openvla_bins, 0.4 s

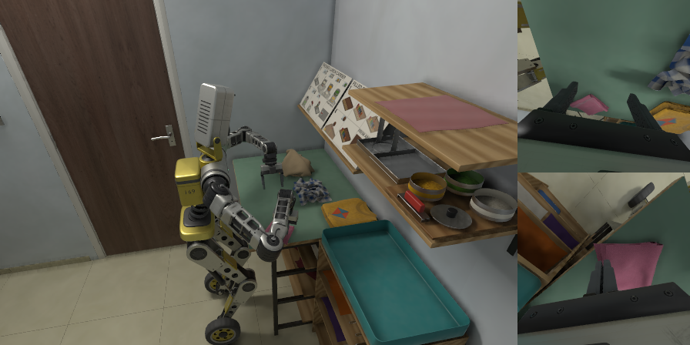R 128 280 1413, 5 85 53, -95 -12 28, 2. L 78 73 1620, 10 97 21, 99 -13 11, 90. Base. Camera 1826, -5 -85 -53

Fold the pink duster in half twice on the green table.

108 129 142 127 113 118 14 128 128 128 128 128 128 209 128 128 128
